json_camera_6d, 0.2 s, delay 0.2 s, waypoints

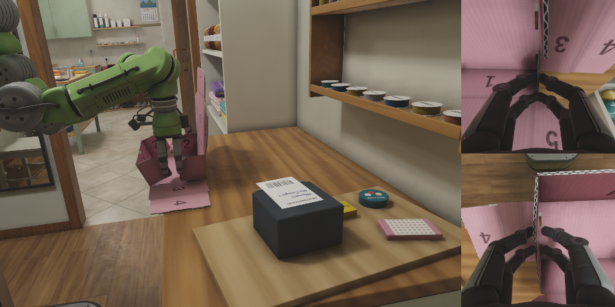R -150 37 870, 6 95 32, -17 -31 94, 10, tips 18 -12 147, 18 13 146, -18 13 146, -18 -13 146. L -143 -61 1078, 56 75 35, -17 -31 94, 0, tips 18 7 145, 18 -6 146, -18 -4 145, -18 4 145. Base. Camera 1193, -6 -94 -32
{"right": {"position": [-0.150, 0.037, 0.870], "rotation": [-0.983, 0.112, -0.144, -0.172, -0.307, 0.936], "gripper": 0.010, "thumb": [0.018, -0.012, 0.147], "index": [0.018, 0.013, 0.146], "middle": [-0.018, 0.013, 0.146], "ring": [-0.018, -0.013, 0.146]}, "left": {"position": [-0.143, -0.061, 1.078], "rotation": [-0.813, 0.581, 0.042, -0.172, -0.308, 0.936], "gripper": 0.000, "thumb": [0.018, 0.007, 0.145], "index": [0.018, -0.006, 0.146], "middle": [-0.018, -0.004, 0.145], "ring": [-0.018, 0.004, 0.145]}, "base": [0.000, 0.000, 0.000]}

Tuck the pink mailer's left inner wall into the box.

{"right": {"position": [-0.146, 0.037, 0.872], "rotation": [-0.983, 0.111, -0.145, -0.172, -0.307, 0.936], "gripper": 0.002, "thumb": [0.018, -0.009, 0.146], "index": [0.018, 0.009, 0.146], "middle": [-0.018, 0.010, 0.146], "ring": [-0.018, -0.010, 0.146]}, "left": {"position": [-0.141, -0.052, 1.081], "rotation": [-0.821, 0.570, 0.035, -0.173, -0.306, 0.936], "gripper": 0.000, "thumb": [0.019, -0.007, 0.139], "index": [0.018, 0.013, 0.136], "middle": [-0.018, 0.013, 0.136], "ring": [-0.018, -0.015, 0.135]}, "base": [0.000, 0.000, -0.001]}
